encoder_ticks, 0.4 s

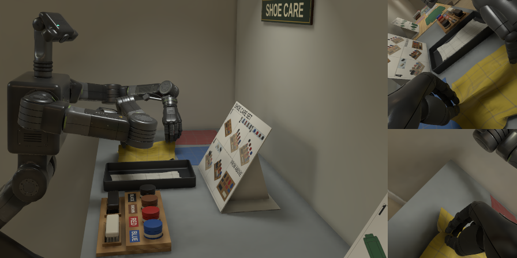R joints 83 3 -87 107 69 -58 15, 295 189 58, 0 3 -100, -1 100 3, 1, tips 15 40 124, 21 54 125, 4 56 125, -12 50 122, -28 52 109. L joints 74 52 -64 91 108 -76 -56, 482 206 70, 0 -2 -100, 0 100 -2, 0, tips 15 -41 124, 21 -56 126, 4 -55 125, -12 -50 122, -27 -52 109. Torso joints 237. Base. Camera 328 -1640 602, 14 96 -25, 99 -14 0
2989,2082,1060,3264,2837,1384,2216,1,15,40,124,21,54,125,4,56,125,-12,50,122,-28,52,109,2889,2641,1316,3087,3281,1179,1411,0,15,-41,124,21,-56,126,4,-55,125,-12,-50,122,-27,-52,109,237,0,0,2048

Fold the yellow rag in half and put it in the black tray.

2999,2084,1071,3271,2848,1374,2219,0,15,41,123,21,52,125,4,55,124,-12,51,122,-28,53,109,2900,2639,1320,3095,3283,1171,1427,0,15,-42,124,21,-55,125,4,-55,124,-12,-51,122,-27,-52,109,237,0,0,2048
